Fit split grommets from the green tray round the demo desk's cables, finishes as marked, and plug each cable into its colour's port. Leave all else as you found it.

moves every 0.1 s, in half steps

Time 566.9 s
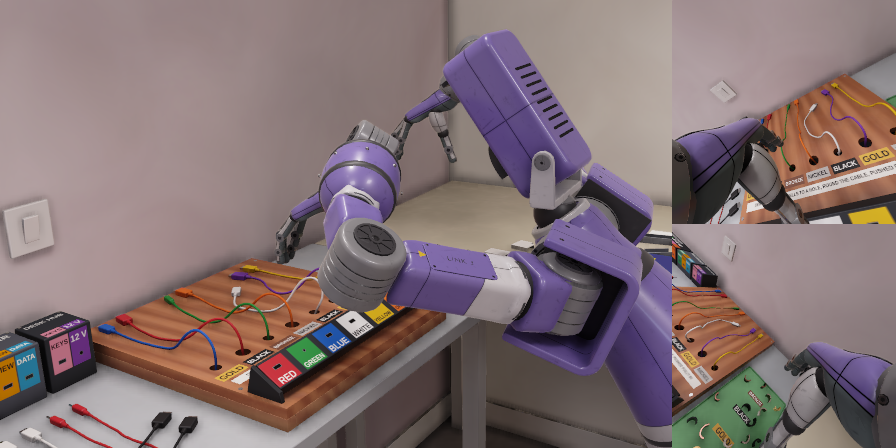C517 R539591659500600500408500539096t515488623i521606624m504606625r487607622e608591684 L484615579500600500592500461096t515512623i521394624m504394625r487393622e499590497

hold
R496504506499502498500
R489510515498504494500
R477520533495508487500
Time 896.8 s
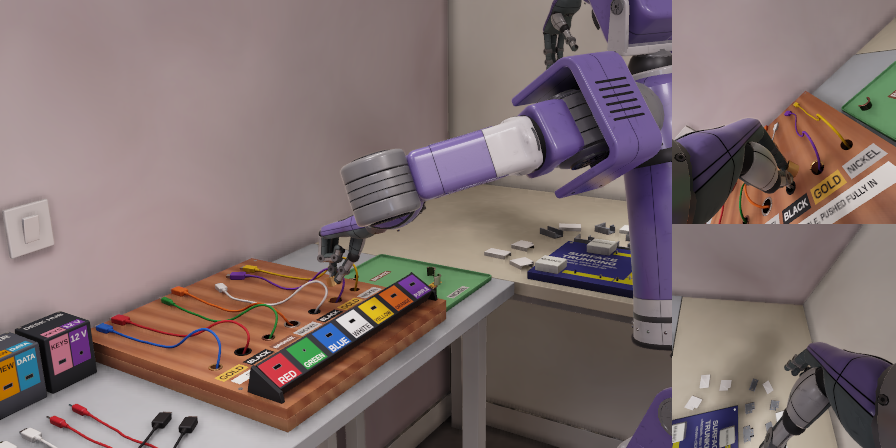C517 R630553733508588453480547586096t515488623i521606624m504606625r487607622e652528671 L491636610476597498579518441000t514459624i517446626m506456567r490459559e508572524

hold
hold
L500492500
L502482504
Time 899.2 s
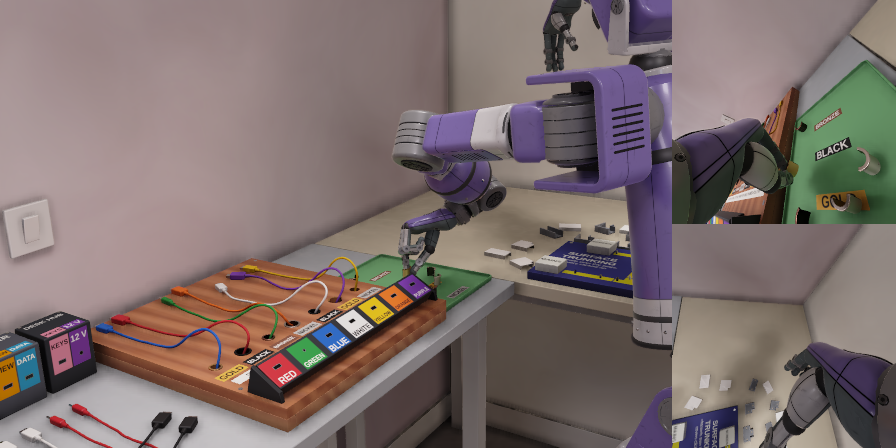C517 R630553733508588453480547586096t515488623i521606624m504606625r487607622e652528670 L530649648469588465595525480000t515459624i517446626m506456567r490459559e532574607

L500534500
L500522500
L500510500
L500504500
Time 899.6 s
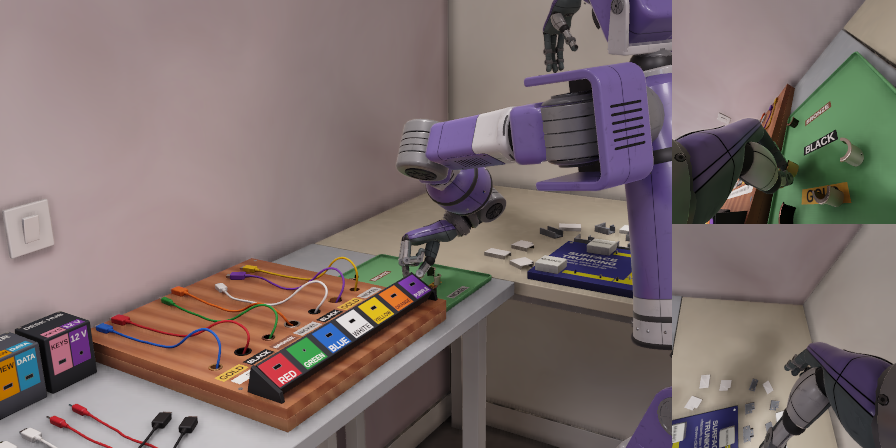C517 R630553733508588453480547586096t515488623i521606624m504606625r487607622e652528670 L530654648469588465595525480000t515459624i517446626m506456567r490459559e534578607

hold
hold
hold
L500500500500502500500
L500502500
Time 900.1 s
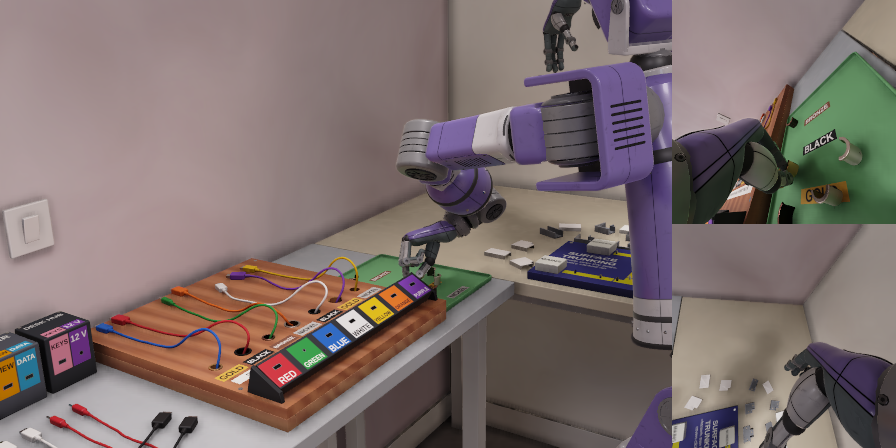C517 R630553733508588453480547586096t515488623i521606624m504606625r487607622e652528670 L530655649469589466594525479000t515459624i517446626m506456567r490459559e534578607

L500506500500502500500
L502508499501504502500
L502508499
L500506500t501494499
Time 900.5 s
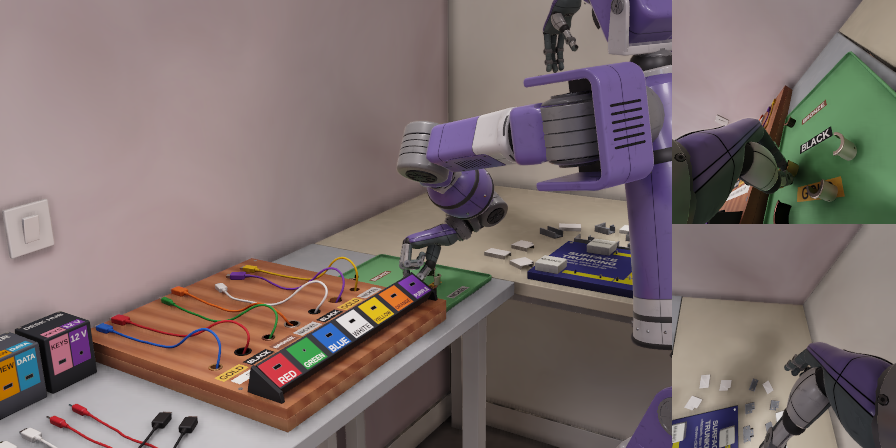C517 R630553733508588453480547586096t515488623i521606624m504606625r487607622e652528670 L530656648467588467594526477000t515459624i517446626m506456567r490459559e534578607

L500504500
L500502500
hold
hold
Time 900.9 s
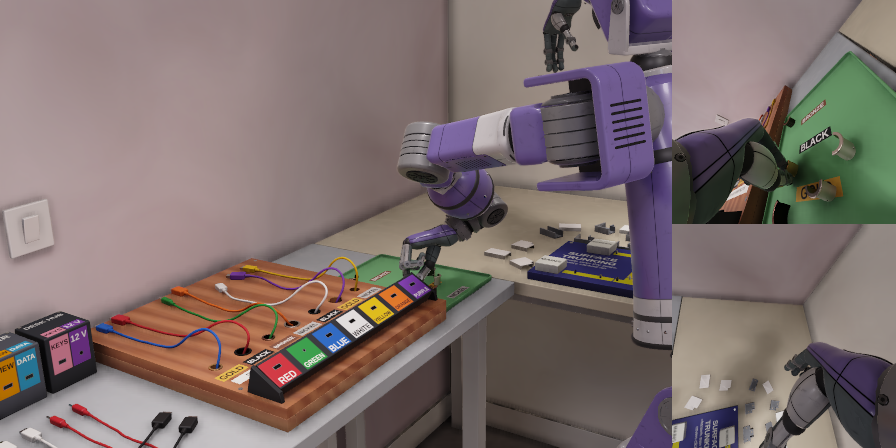C517 R630553733508588453480547586096t515488623i521606624m504606625r487607622e652528670 L531656648467588467594526477000t514458625i517446626m506456567r490459559e534579607

Lt501497499i501504499
Lt500501500i500501500
Li500499500
Lt500502500i500499499
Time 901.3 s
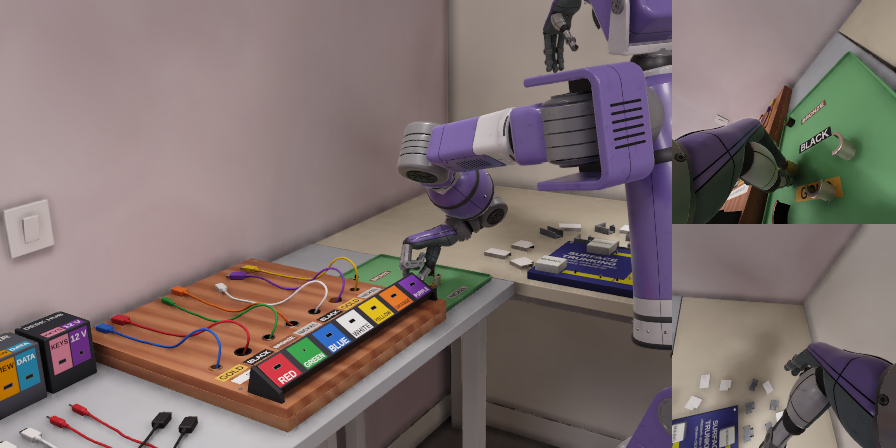C517 R630553733508588453480547586096t515488623i521606624m504606625r487607622e652528670 L530656648467588467594526477000t514460625i517445626m506456567r490459559e534579607

Lt500502500i500498500
Lt500503500i499497500
Lt501507500i499494500m500500502r500501503
Li499496500r500501505
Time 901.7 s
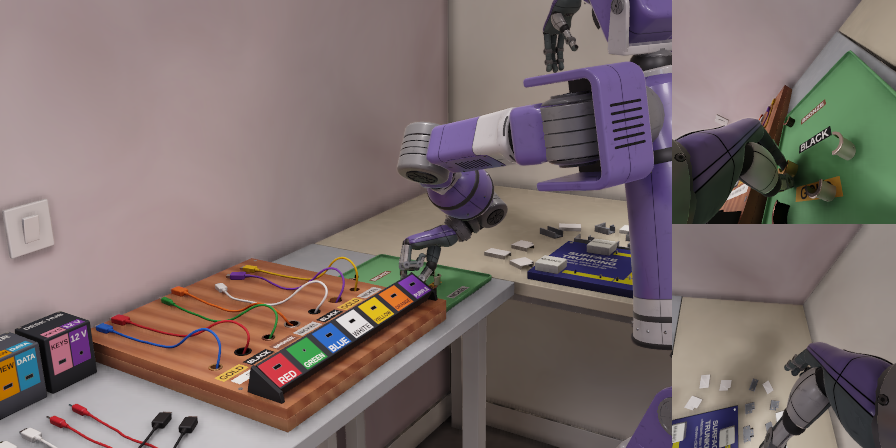C517 R630553733508588453480547586096t515488623i521606624m504606625r487607622e652528670 L530657648467588467594526477000t514464624i516441625m506456568r490459561e534579607

Lt501505500m500500502r500501505
Lt501504500m500500502r500500504
Lt501504500m500500502
Lm500500502
Lt502504501m500500502
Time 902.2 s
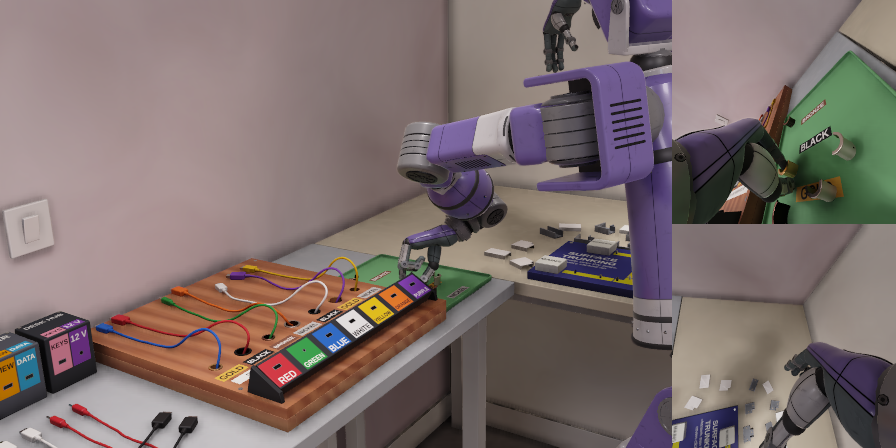C517 R630553733508588453480547586096t515488623i521606624m504606625r487607622e652528670 L530656648467588467594526477004t514467624i516439626m507456571r490460566e534579607

Lm500500502
Lm500500502
Lm500500502
L500500500
L500498500
L501492502t502503501
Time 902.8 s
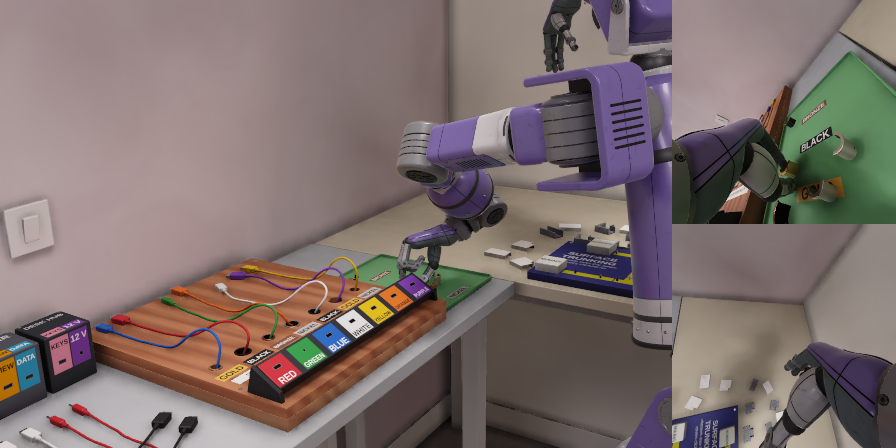C517 R630553733508588453480547586096t515488623i521606624m504606625r487607622e652528670 L530656648467588467594526477006t516468624i516439626m507456574r490460566e534579607

L501486502
L501482502t500499500
L503480501t499498500
L503480501
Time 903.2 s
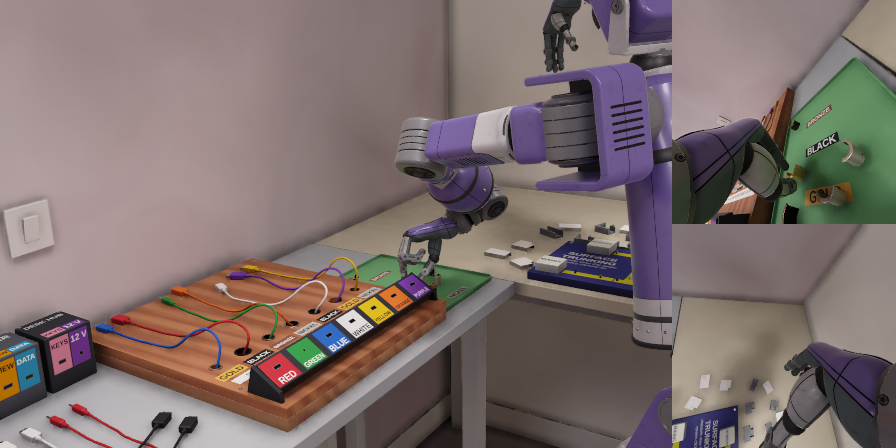C517 R630553733508588453480547586096t515488623i521606624m504606625r487607622e652528670 L531652649467588467594526477006t516468625i516439626m507456574r490460566e533577607

L501482502
L501484502
L501490502
L501496502
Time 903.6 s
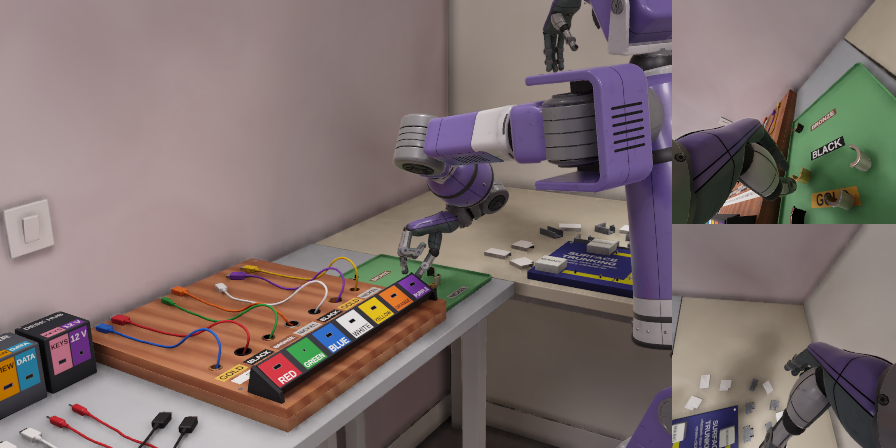C517 R630553733508588453480547586096t515488623i521606624m504606625r487607622e652528670 L531649649467588467594526477005t516468625i516439626m507456574r490460566e532575607

hold
hold
L494490496501506497500e487482495
L485480491500512494500
L473462481499520487500
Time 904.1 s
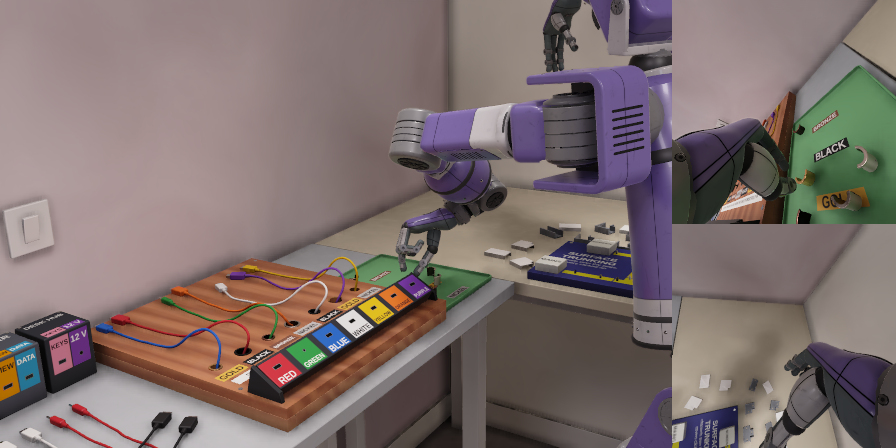C517 R630553733508588453480547586096t515488623i521606624m504606625r487607622e652528671 L530647649468589468593524473005t516468625i516439626m507456574r490460566e530572605

L461446473497530482500
L452438468494542481500
L449442465494550481500e429428397
L454460467496560484500e439442389
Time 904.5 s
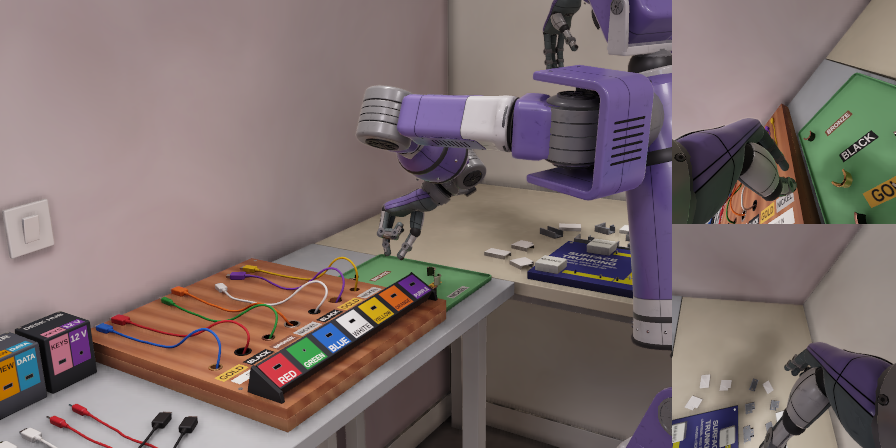C517 R630553733508588453480547586096t515488623i521606624m504606625r487607622e652528670 L520635642472592474583510446005t516468625i516439626m507456574r490460566e514557588

L459482469496570491500e449468382
L463496468498574494500e453500366
L462498470500574494500e464518355
L461502468498574494500e479520359
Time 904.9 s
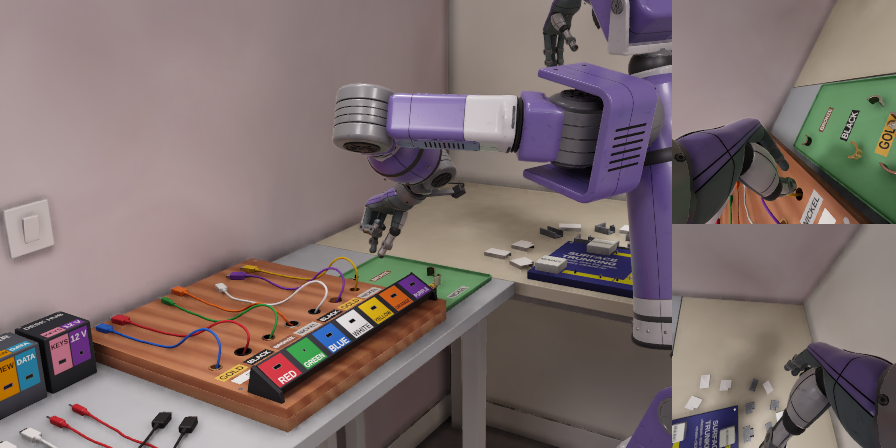C517 R630553733508588453480548586096t515488623i521606624m504606625r487607622e652528671 L512633636467594489544505410005t516468625i516439626m507456574r490460566e504555560

L460500471498574496500e494512375
L462500470498572496500e503508393
L463500472496568495500
L467502479497556497500
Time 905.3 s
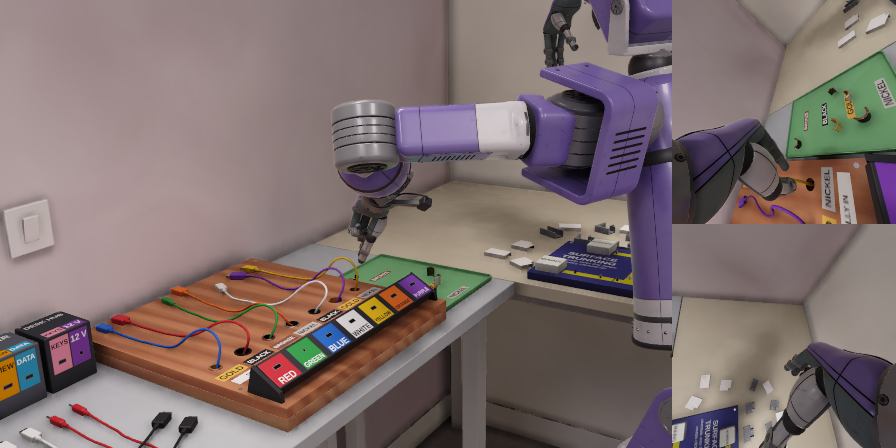C517 R630553733508588453480547586096t515488623i521606624m504606625r487607622e652528671 L504633630468595504492502400005t516468625i516439626m507456574r490460566e504556537

L473500487499546498500
L478500488499538498500
L478498488497536499500
Re500498500 L479502487497538499500e501514491
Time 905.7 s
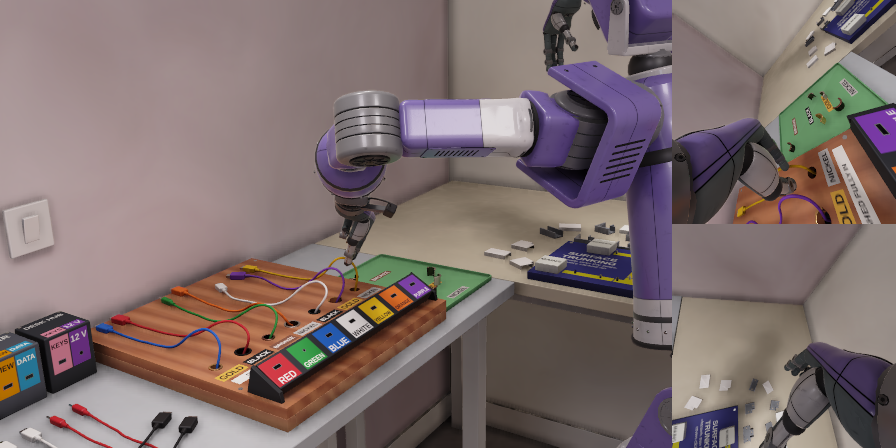C517 R630553733508588453480547586096t515488623i521606624m504606625r487607622e652528671 L498633628472595513462501407005t516468625i516439626m507456574r490460566e505553534

Re500496500 L481504486497542499500e500532489
L478506483497544499500e502536495
L481508486497544499500e501528508
L488522492497542499500e498522522
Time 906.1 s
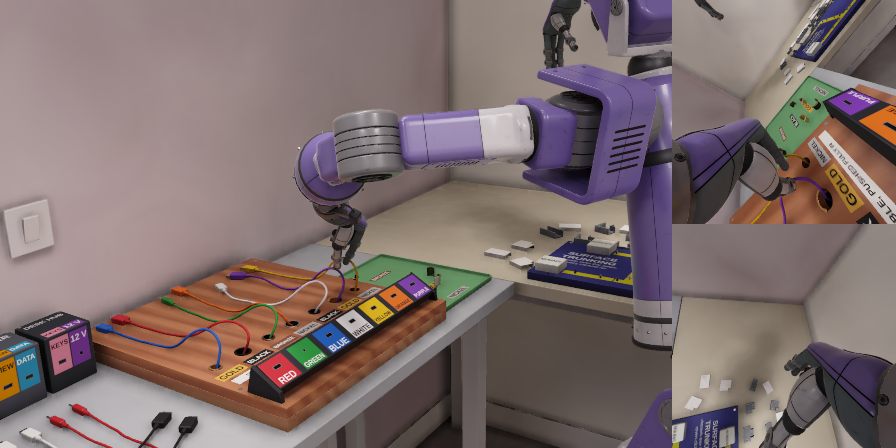C517 R630553733509588453480547586096t515488623i521606624m504606625r487607622e652528671 L494634625478596518436500423005t516468625i516439626m507456574r490460566e504560533

L495528498500536500500
L500526500500520500500
L500514500
hold
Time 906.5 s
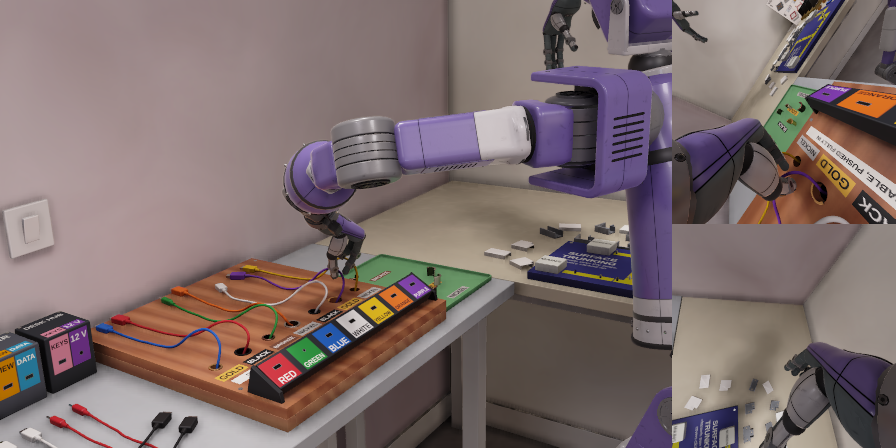C517 R630553733508588453480547586096t515488623i521606624m504606625r487607622e652528670 L494639625482596522424500435005t516468625i516439626m507456574r490460566e504562537

hold
hold
Lt499498500i500502500
Lt500494500i501506500
Lt500494500i501506500
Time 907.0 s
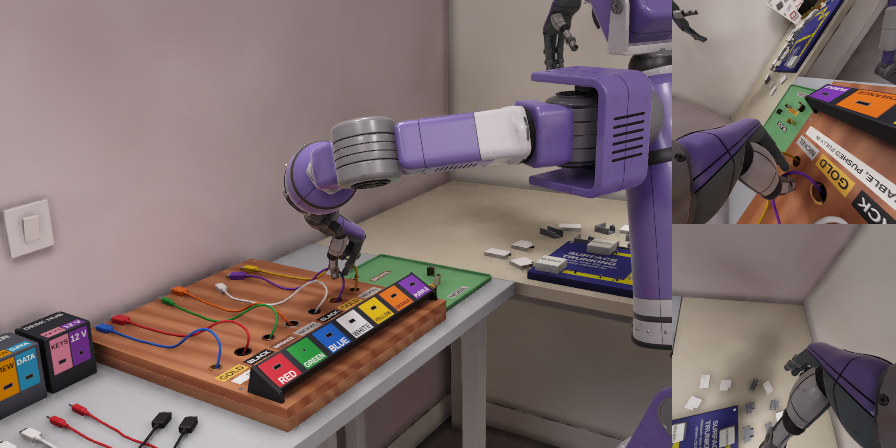C517 R630553733508588453480547586096t515488623i521606624m504606625r487607622e652528670 L494639625481596522424500435002t515466625i516441626m507456574r490460566e504562537

Lt500494500i501506500
Lt500494499i501506499
Lt500492499i501507498
Lt500492499i501507498
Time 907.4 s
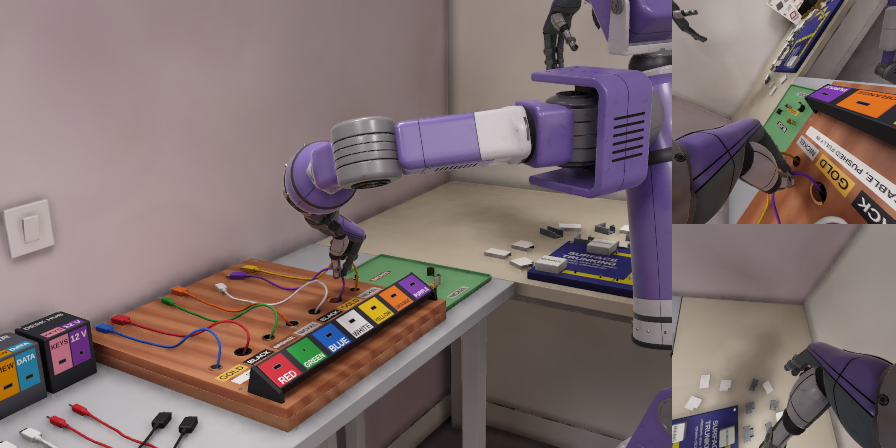C517 R630553733508588453480547586096t515488623i521606624m504606625r487607622e652528670 L494639625481596522424500435000t515462625i517445626m507456574r490460566e504562537

Lt500495498i501505498
Lt500491497i501511497m500500499r500500499
L498500501500498500500t501486495i502516495m500500497r500500497
L496500500500494500500t501485495
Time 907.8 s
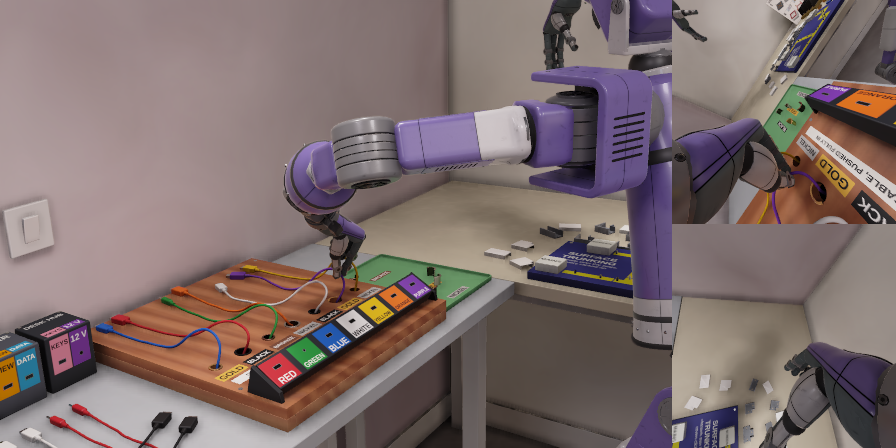C517 R630553733508588453480547586096t515488623i521606624m504606625r487607622e652528670 L494639625481596522424500435000t515462626i516447626m507456573r490460564e504562537

L491496499500488500500i503514495m500500497r500500497
L485494500500482500500t501483494m500500497r500500497
L478494500500476500500i502514495m500500497
L473494498500472500500m500500497r500500497
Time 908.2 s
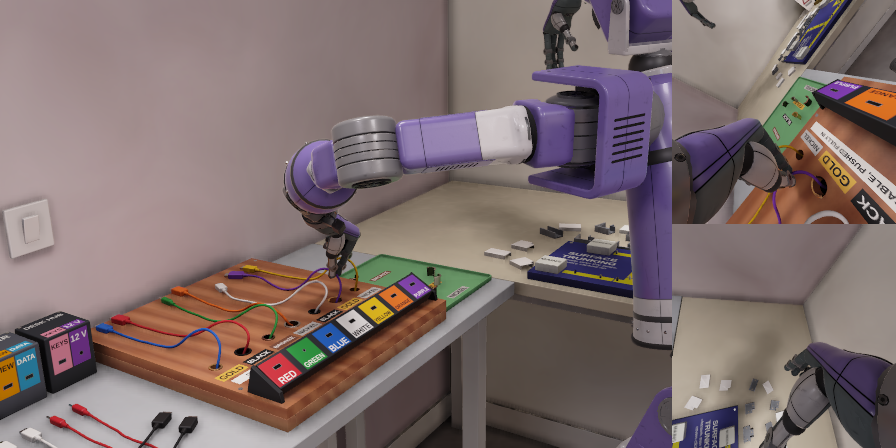C517 R630553733508588453480547586096t515488623i521606624m504606625r487607622e652528670 L490638624479596519433500425000t516462626i518447626m507456569r490460561e504562536

L472494496500470500500m500500497
L475498497500472500500m500500497r500499497
L482500499501480502500m500500497
L488500498501488502500
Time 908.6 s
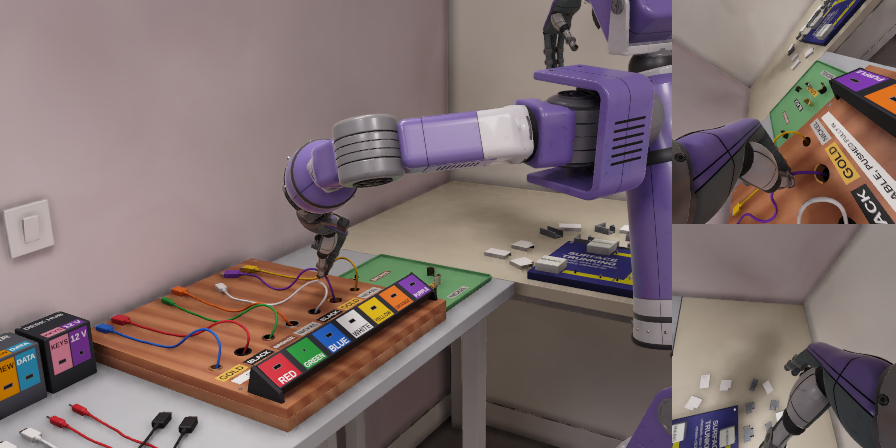C517 R630553733508588453480547586096t515488623i521606624m504606625r487607622e652528670 L485637624475596515449500414000t515462626i516448626m507456565r490459557e504561534

L495500498500494500500m500499498r500499499
L497500499
Lr500499499
hold
